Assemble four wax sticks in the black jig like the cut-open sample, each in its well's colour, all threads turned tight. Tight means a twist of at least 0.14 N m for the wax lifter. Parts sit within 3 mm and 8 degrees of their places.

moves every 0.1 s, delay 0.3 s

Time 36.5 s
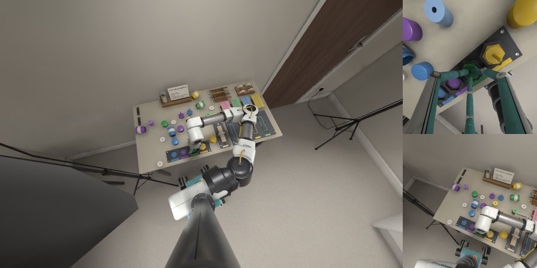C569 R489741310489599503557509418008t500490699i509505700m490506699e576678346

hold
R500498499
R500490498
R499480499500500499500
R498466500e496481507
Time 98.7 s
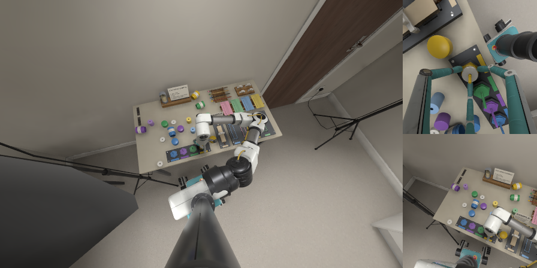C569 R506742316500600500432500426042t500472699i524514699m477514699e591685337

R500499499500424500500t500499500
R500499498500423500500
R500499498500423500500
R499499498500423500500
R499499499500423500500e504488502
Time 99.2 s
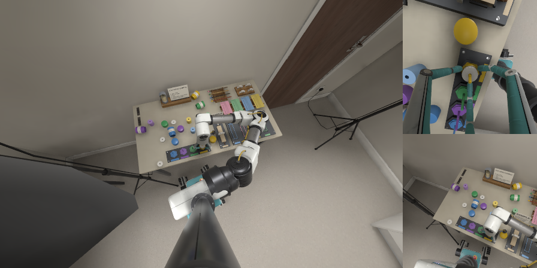C569 R506742316500600500520500402045t500471700i525514699m475515700e591681339

R499499499500422500500
R499499499500422500500
R500499499500422500500
R500499498500423500500
R499499499500423500500e505487502
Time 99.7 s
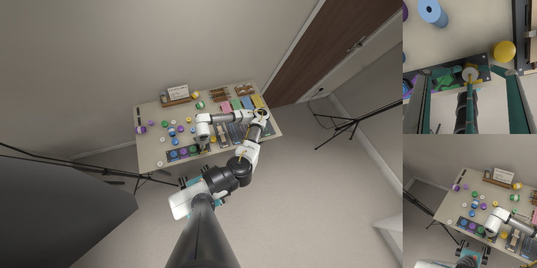C569 R506742316500600500592500462046t500470699i525514699m475515700e591677340

R499499498500423500500
R499499499500423500500
R499499499500422500500
R500499499500422500500
R500499499500422500500
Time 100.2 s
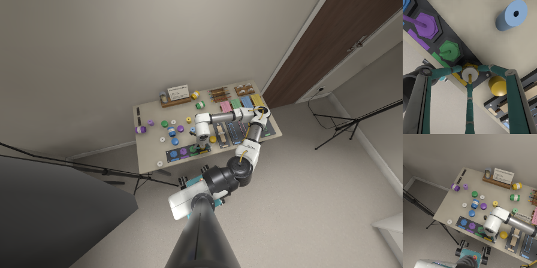C569 R506742315500600500570500572046t500470699i525514699m475515700e590673341

R500499498500423500500
R499499498500423500500e504490500
R499499498500428500500
R500499499500449500500
R500499499500472500500
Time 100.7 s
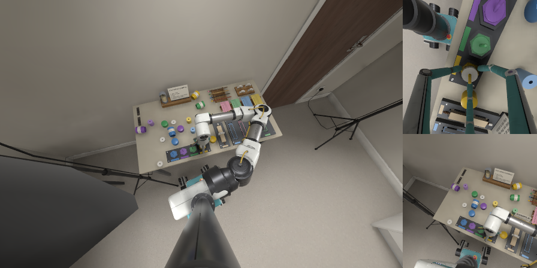C569 R506742316500600500479500598046t500470699i525514699m475515700e590670342

hold
hold
hold
hold
Rt500505500i496498500m504497500
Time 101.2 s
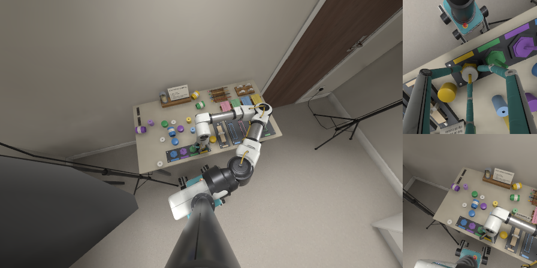C569 R506742316500600500423500564046t500470699i525514699m475515700e591668342

hold
Rt500505500i496498500m504498500
Rt500505500i496498500m504498500
Rt500505500i500501500m505498500
Rt500502499i497499499m503498499
Rt500506498i491495497m508495497
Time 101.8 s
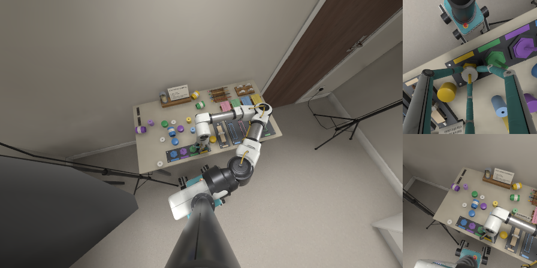C569 R506742316500600500423500564036t500476700i522512700m479512700e590668342

R499499499t500509497i486491496m513491495
R499499499500515500500t500507498i489493497m510493497
R499499499500539500500t500508498i490494497m510494497
R499499498500561500500
R499499498500573500500e504505497
R499499498500578500500m510493497
